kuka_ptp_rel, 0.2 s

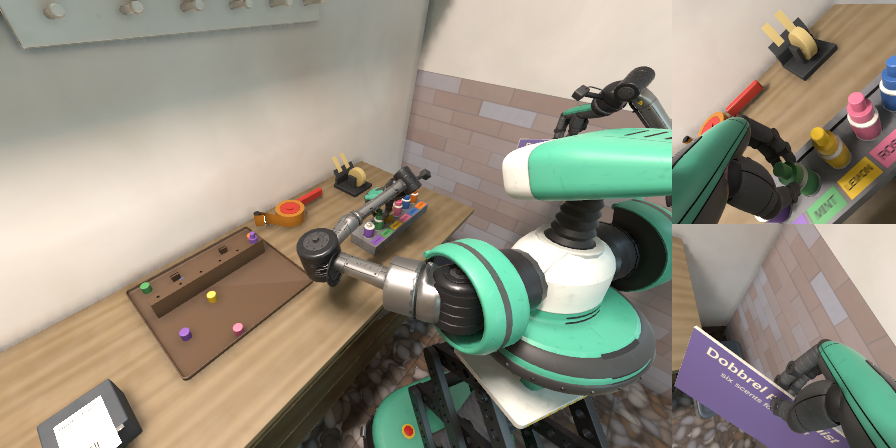R joints 130 87 -73 117 -95 106 -136, 394 -395 343, 0 0 -100, 94 -33 0, 0, tips 16 40 124, 24 53 126, 5 52 125, -10 43 56, -22 42 51. L joints 84 43 -73 115 46 -94 81, 531 114 100, 2 -3 -100, -96 -27 -1, 18, tips 15 -30 124, 24 -63 125, 5 -62 124, -10 -43 56, -22 -42 51. Torso joints 211. Base. Camera -177 538 717, 72 -27 -63, -34 -94 2

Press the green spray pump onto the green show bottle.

L: PTP_REL {A1 -0.01, A2 0.01, A3 0.00, A4 0.14, A5 -0.02, A6 -0.09, A7 0.09}
L: GRIP(2.9)
